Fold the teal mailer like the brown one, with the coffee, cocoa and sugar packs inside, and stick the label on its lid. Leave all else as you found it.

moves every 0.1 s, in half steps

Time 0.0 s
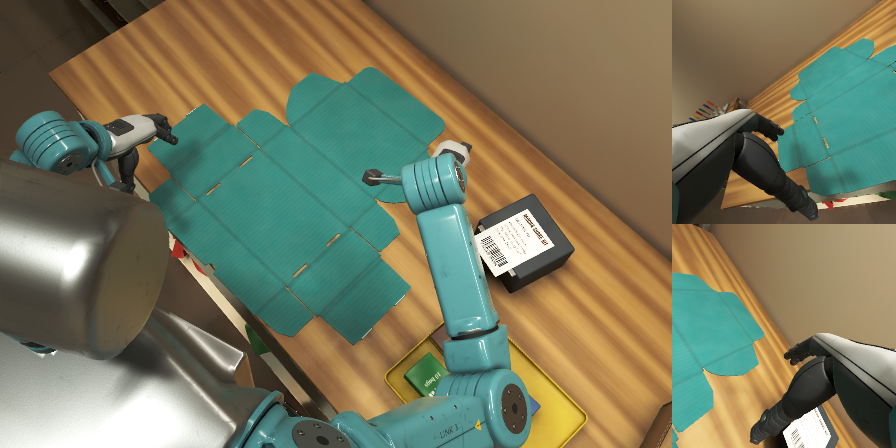C565 R537730377500600500548500588095t515488623i521606624m504606625e541704288 L421730389500600500452500412096t515512623i521394624m504394625e359723335

hold
Lm500502500
Li498500500m500519499
Li496500500m500544485
Li495500500m501555462
Lm502541456
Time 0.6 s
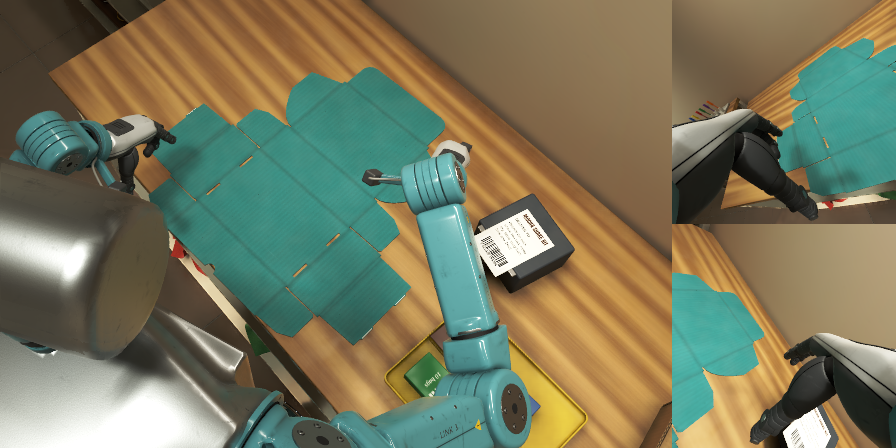C565 R537730377500600500548500588095t515488623i521606624m504606625e541704288 L421730389500600500452500412080t515512623i518394624m504439609e359723335

Li498500500m502518469
hold
Lm500501494
Lm500500495
Rm500498500
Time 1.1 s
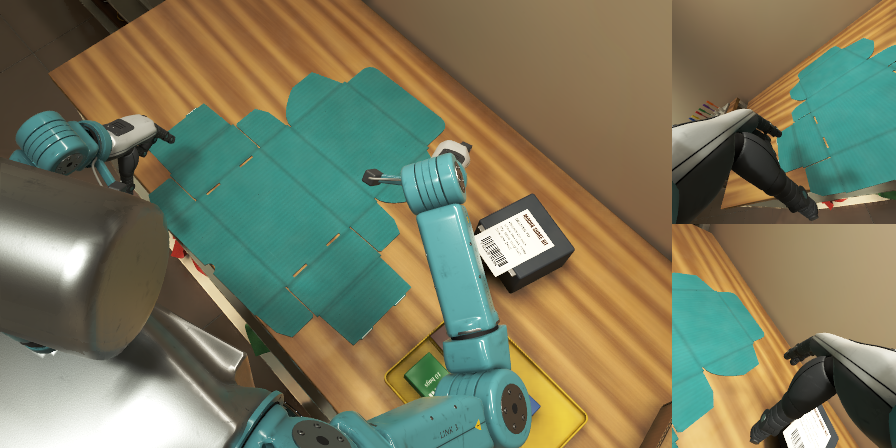C565 R537730377500600500548500588095t515488623i521606624m504606625e541704288 L421730389500600500452500412072t515512623i516394624m506457575e359723335

Ri498500500m500481499
Ri496500500m500456485
Ri495500500m501445462
Rm502459456
Ri498500500m502482469
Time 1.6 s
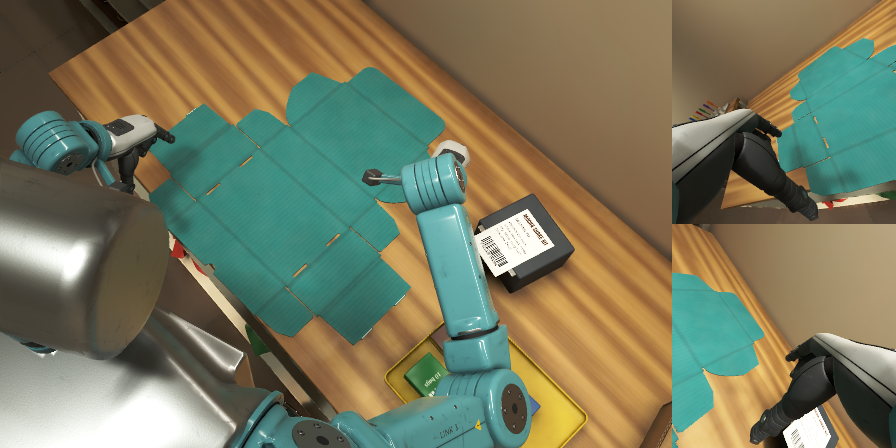C565 R537730377500600500548500588073t515488623i516605624m505548591e541704288 L421730389500600500452500412072t515512623i516394624m506457574e359723335

Rm501496487
Rm500499494
Ri499499500m500500495
R493498496500490500500t500506501i499494501 L512498503500510500500t500494501i500505501
R480496489502476500500t500511501i500489501 L531496508500524498500t500489501i500511501
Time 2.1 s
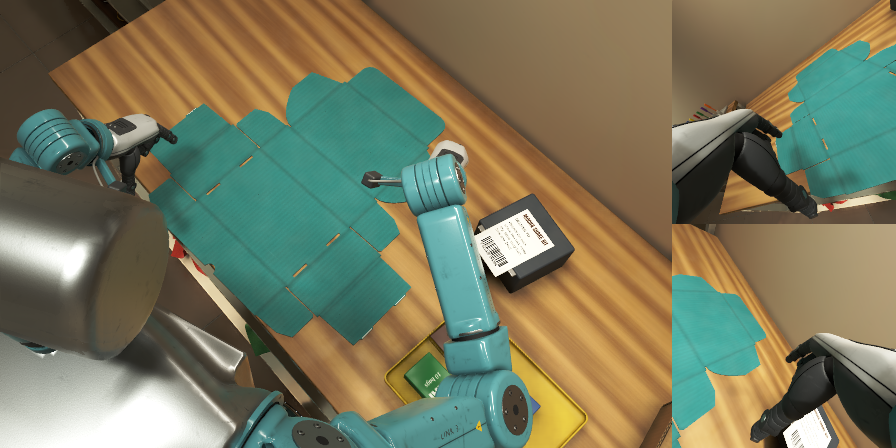C565 R535730377500600500543500590065t515491624i515601625m506544574e541704287 L423730389500600500448500415066t515509624i516398625m506457574e359723336

R473494485504466501500t500512501i500486498 L545494511503534497500t500488501i500512501
R469494482504462501500t500511499i500487493 L549492510503536497500t500489499i499513495
R469492484504462499500t500511493i500487485 L547492510503536497500t500489493i499513487
R471492485504464499500t500512485i501488485 L547494512501538496500t500488485i501513483
R471494485502464500500t500511484i500495492 L547494512501538496500t500489484i501509488
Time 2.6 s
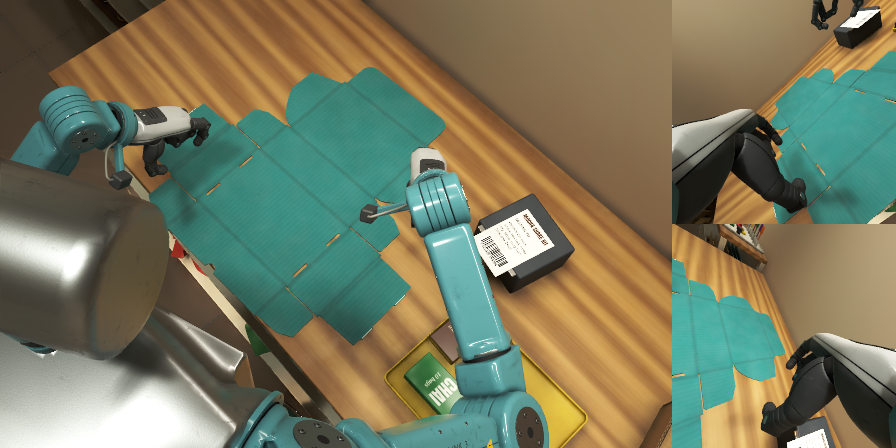C565 R528728373500600504514496599036t516510618i516579611m506544574e545703281 L434728392503600501425503434037t516490618i515420613m506457574e363721346

R469494484502462500500t500505491i501497497 L549492512501536496500t500496491i501503494
R471494485504462501500t500505495i500498499 L549492512503536497500t500495495i500502499
R471494485504464501500t500504500i501497499m500500499 L547494512503536497500t500495498i500503499m500500499
R471492483502464500500t500501498i500500499m500500501 L547494512503538497500t500498498i500501500m500500501
R469492484502462500500t500502500i500496499m500500499 L547492512501538496500t500498499i500503499m500499500
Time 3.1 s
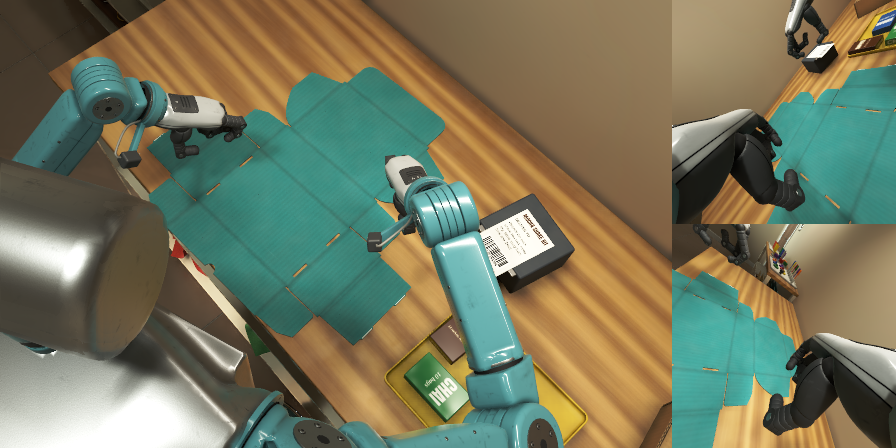C565 R519726369498600506477493597026t516518607i516575608m506544574e548701277 L448726395506600502406506467026t516482607i516425607m506457574e369718357

R471494485504462501500t500507498i501491497m500500497 L547492512501536496500t501500499i500499500m500500501
R471494485504464501500t500501499i500499500m500500501 L547492510501536496500
R478494488502474500500i499504501m500500501 L535494507501526496500
R489496495500488500500m500500502 L517498504500512498500
R498500500500496502500
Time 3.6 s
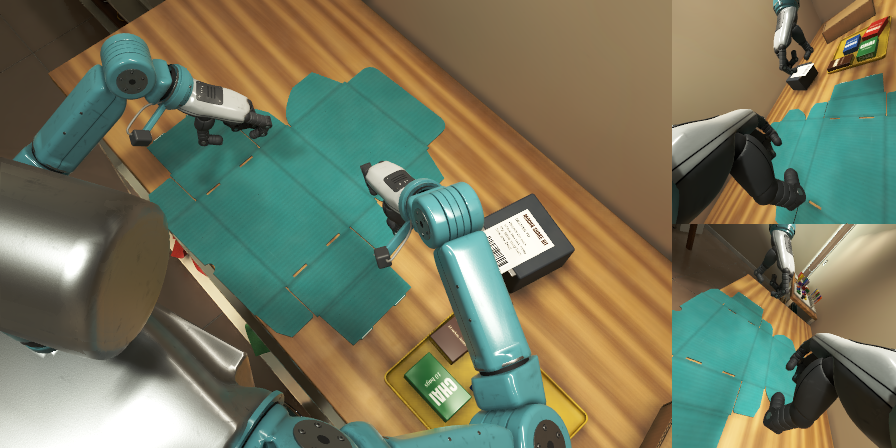C565 R514725366497600508455491589024t516519606i516575608m506544574e549699276 L457725397508600501401508489026t517482606i516425607m506457575e376714364

R500500500i500501500
hold
hold
B499504497
B495514489
B491527478
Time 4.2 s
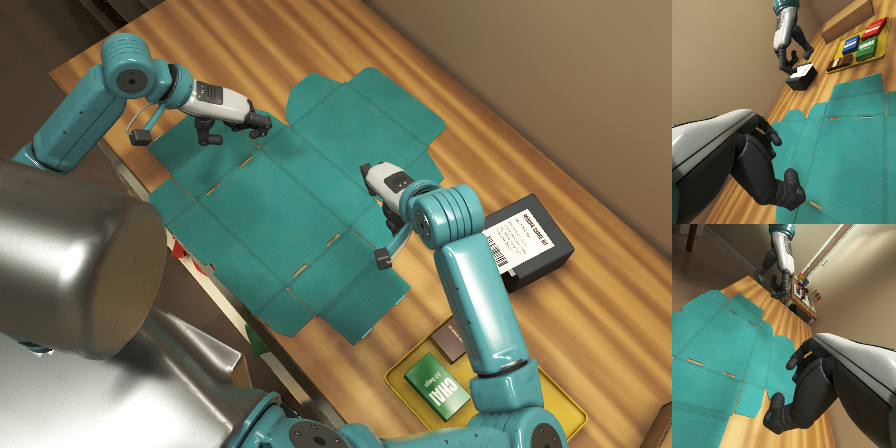C565 R513725365496600508456491590025t516519606i516575608m506544574e547699275 L456725397508600501401508490026t517482606i516424607m506457575e375715365

B488539469
B485549461
B484555456
B483557454
B483556456
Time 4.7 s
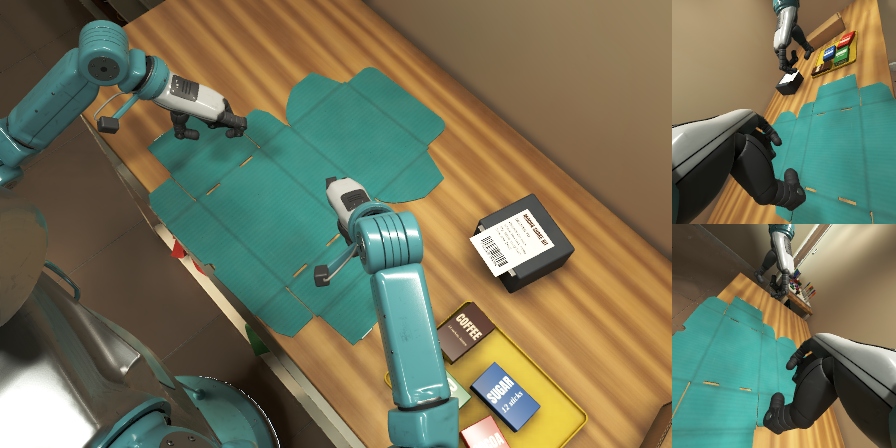C565 R497725359497600509470491595025t516519606i516575608m506544574e518699264 L446725399508600499400508505026t517482606i516424607m506457575e361714379

B485552459
B487544465
B490532474
B494519484
B498507494
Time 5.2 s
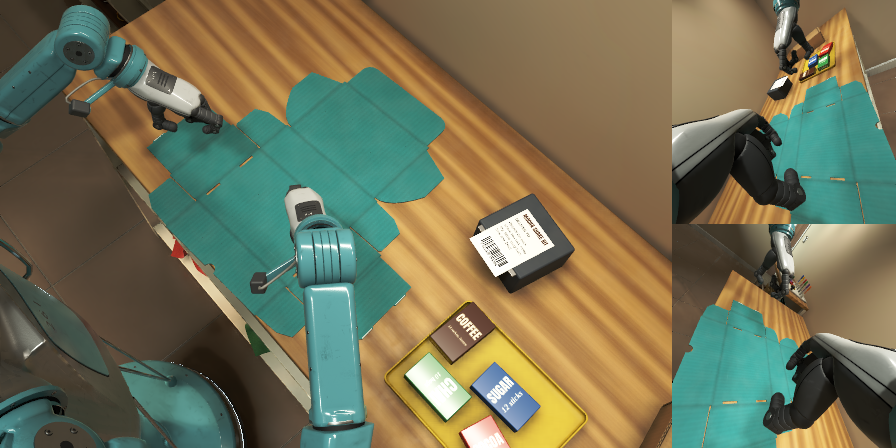C565 R484725356498600509482491598025t516519606i516575608m506544574e493699259 L438725401509600498402509516026t517482606i516424607m506457575e352715392

hold
hold
hold
hold
hold
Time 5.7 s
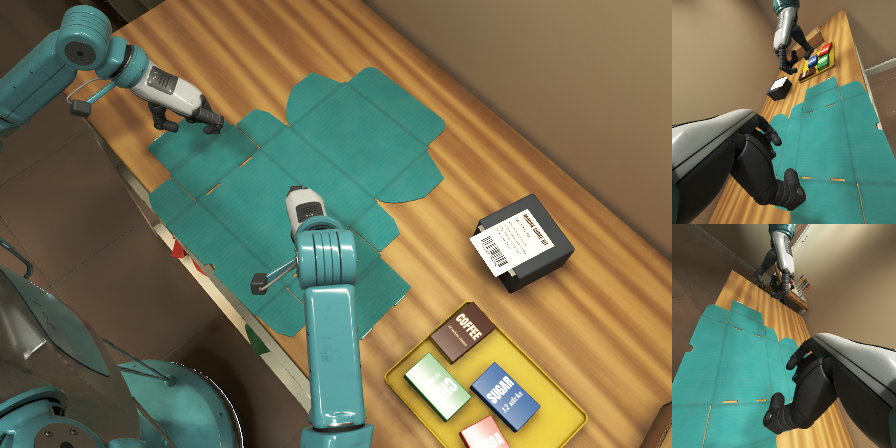C565 R485725355498600509482491598025t516519606i516575608m506544574e494699259 L438725401508600498402509516026t517482606i516424607m506457575e352715392

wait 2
R500498500e504504501 L500498500e503504503
Re507510504 Le506512508
R500498500e511518507 L500498500e509520513
Re512522509 Le513524516
Re514524510 Le515526516
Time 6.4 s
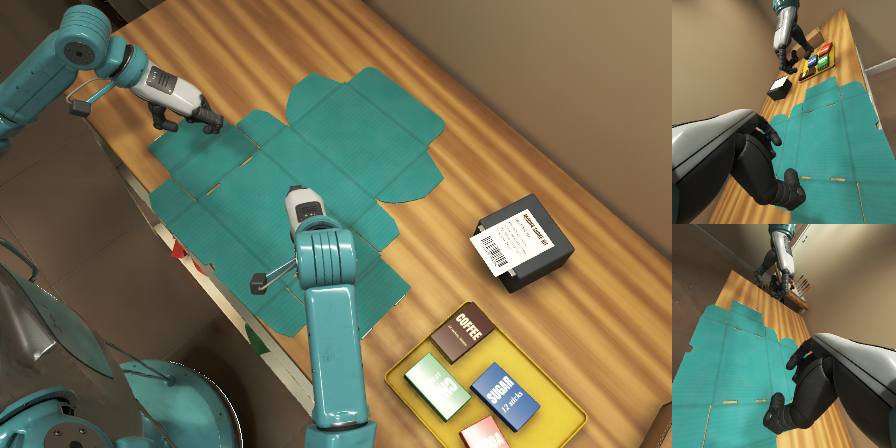C565 R485725355498600509482491598025t516519606i516575608m506544574e495703261 L438725401508600498402509516026t517482606i516424607m506457575e353718394

R500500500e514522510 L500500500e515524516
Re511518507 Le511518513
R500500500 L500502500
R500500500 L500500500
hold
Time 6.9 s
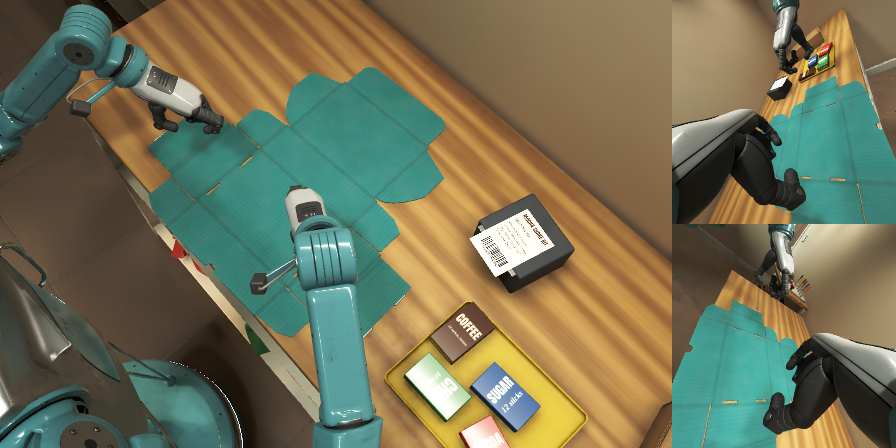C565 R485725355498600509482491598025t516519606i516575608m506544574e498706262 L438725401509600498402509516026t517482606i516424607m506457575e356722397

hold
hold
hold
R527532515500494500500 L514532528500506500500
R556562531502488500500 L529562557500512498500
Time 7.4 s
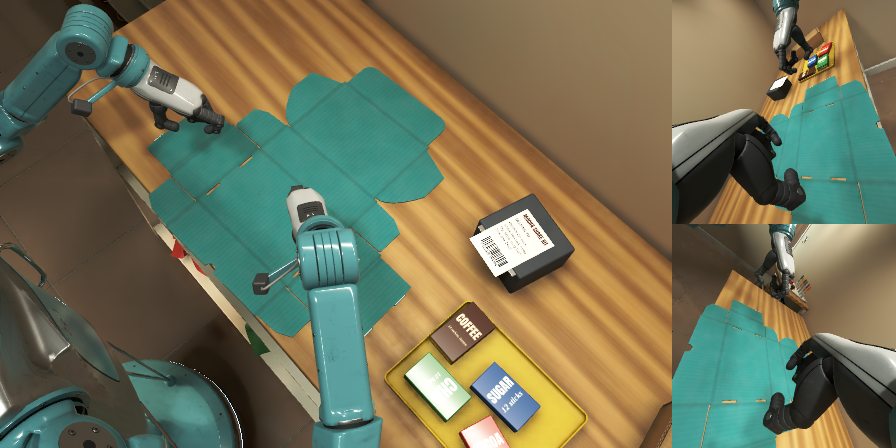C565 R485725356498600509481491598025t516519606i516575608m506544574e497706262 L439725402509600498402509517026t517482606i516424607m506457575e356722397

R570576540502484500500 L536576571499516498500
R568574540502484500500 L536574571499516498500
R567574537502486500500 L534574570500516498500
R569574538502486499500 L534574570501514496500
R571576538502486499500 L536574569501514496500
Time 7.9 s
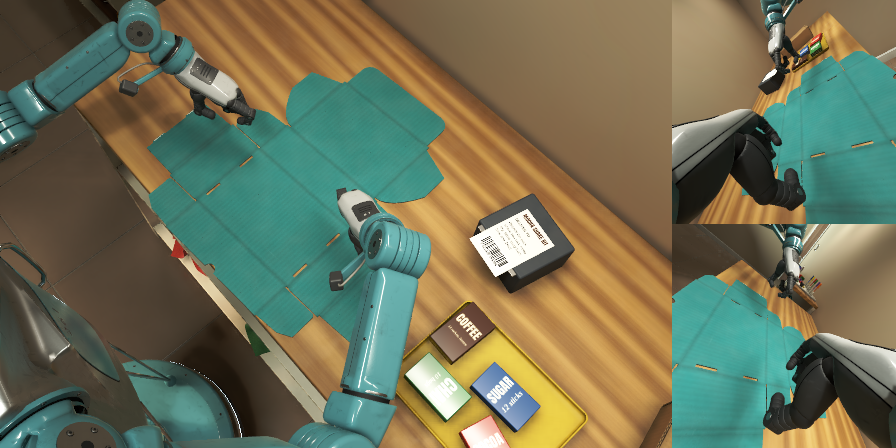C565 R505747367495599510467489594025t516519606i516575608m506544574e495708273 L449747422510599496406511532026t517482606i516424607m506457575e363718400

R569574536502486499500 L535574566501514496500
R558570531502488499500 L529568559500512498500
R544562523502490499500 L524562545500510498500
R524552512 L515552524
R509544504 L504544507502502500500
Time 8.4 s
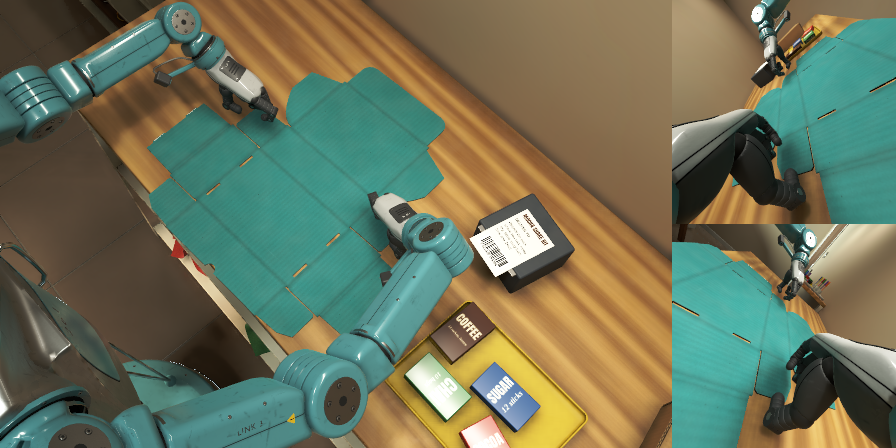C565 R518764374494599511457487590025t516519606i516575608m506544574e491704294 L456764435512599494410513541026t517482606i516424607m506457575e380708403

R504526501 L500526502
hold
R500504498 L500504500
Rt501499501
Lt500501501
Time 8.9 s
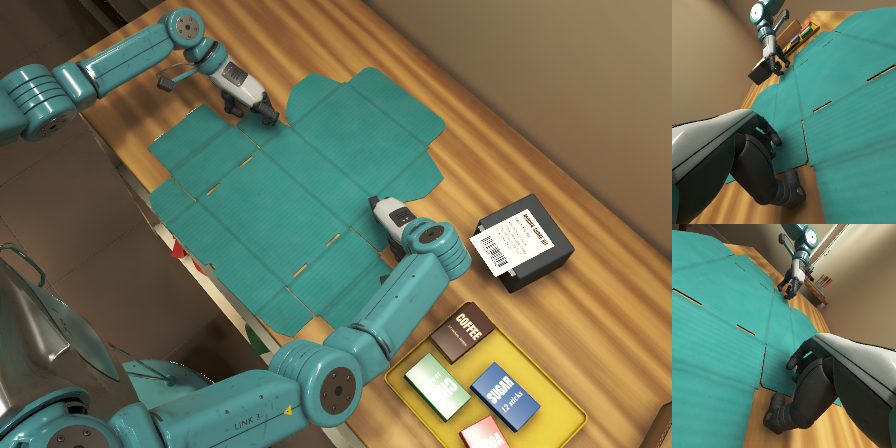C565 R518767374495599511458488590025t516519606i516575608m506544574e490704296 L456767435511599495410512541026t517481606i516424607m506457575e382707402

R500504500 L500504498
R494504509 L508504492
R488502516t501498501 L516502485t499500501
R488494514 L516494487
R489486510 L511486490t499499500
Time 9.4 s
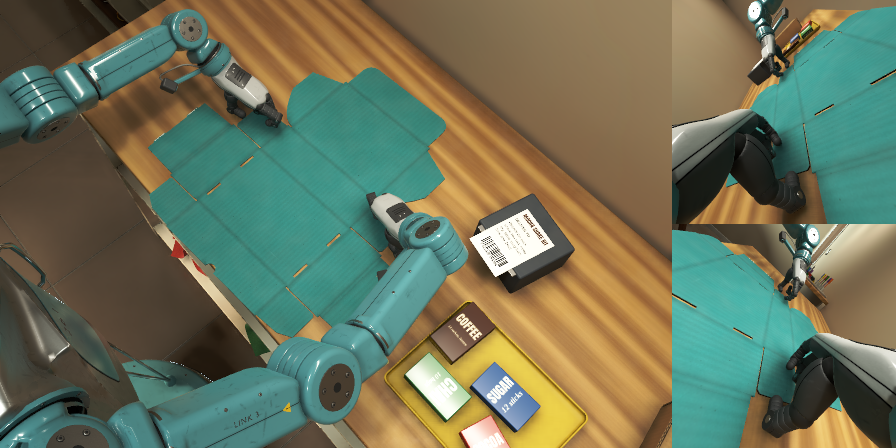C565 R517766376495599510458489590029t516515608i516575608m506544574e490704297 L458766434511599495410511541029t515484608i516424607m506457575e382707402

R489474510t501502499 L511476490499500498500
R487464511505498503500 L512466486497500495500t501497498
R482456516511498507500t501504498 L517456482494500490500
R476454523516500508500t502505497 L523452475492500484500t503495497
R465454533520502511500t502506497 L533454465489500479500
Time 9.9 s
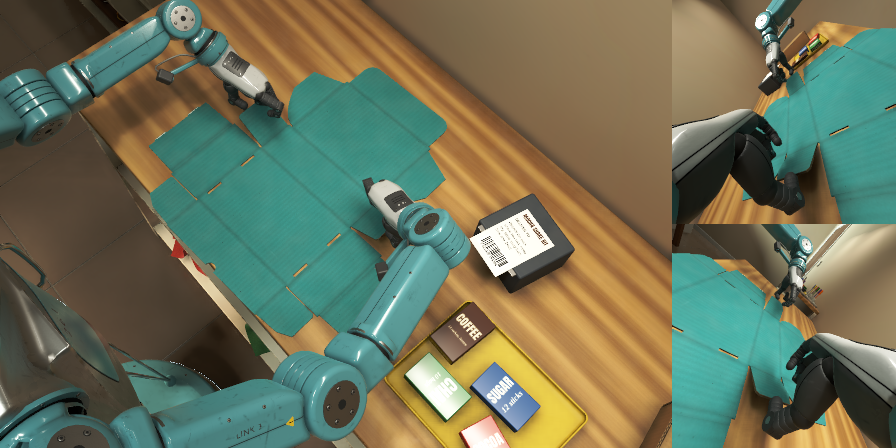C565 R515757378493598517457482589029t516515608i516575608m506544574e492705293 L460757432517598493411518541029t515485607i516424607m506457575e379709402

R457460539523502514500t502506497 L539462458487500476500t503494497
R454476544525502515500t502505498 L544478455485498476500
R454492544526504513500 L544492455485494476500t502499499
R454504542526508513500t501499500 L544504455488492474500t502501501
R457516541528508513500t500497501 L542518457488492472500t501503501
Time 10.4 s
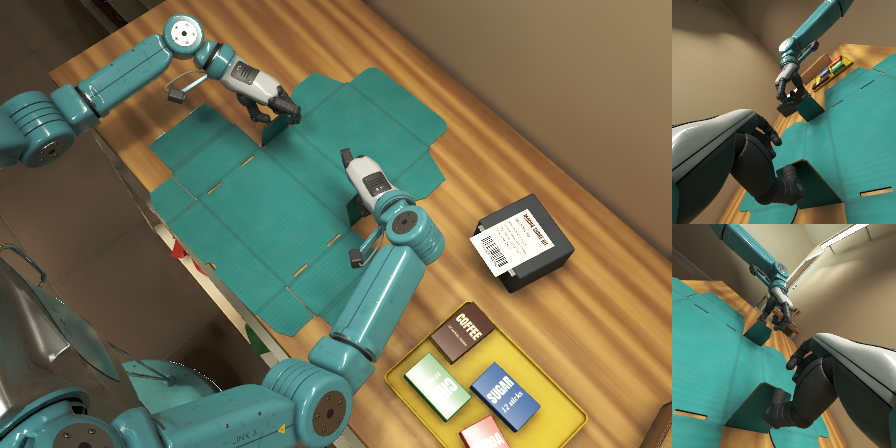C565 R504749389484591538463459583021t518523604i516575608m506544574e487711291 L471749421538591484416541535022t518478604i516424607m506457575e379715396

R462530536530510514500t500496502e462540505 L538530464489490470500t500503501
R470540530528510511500 L530538470489490470500t499503501
R481552518521508507500t499497501 L517552480491492477500t499503501
R491550510513504505500t498498501 L509552490
R501514496494498499500 L496514501502500507500t500502501
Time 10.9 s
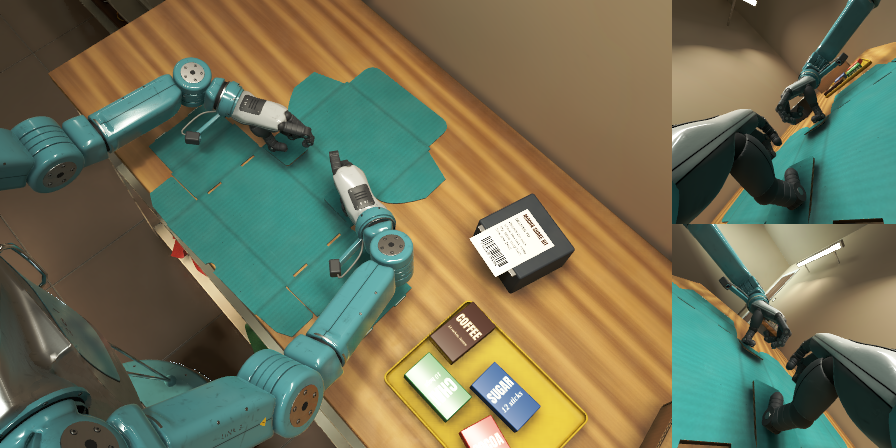C565 R497759396479580557473440575026t517518606i516575608m506544574e478718296 L479760414556580481424560526026t517481606i516424607m506457575e382720388

R510470486478494490500 L487468509507506520500
R509448482472494487500t499499500 L481448510511508530500t499501501
R503442480470494488500 L480442505511506532500
R495444478470496488500t500501500 L479444495511504530500t499499500e477484535
R485446476470498488500 L477446484511502530500e475484535
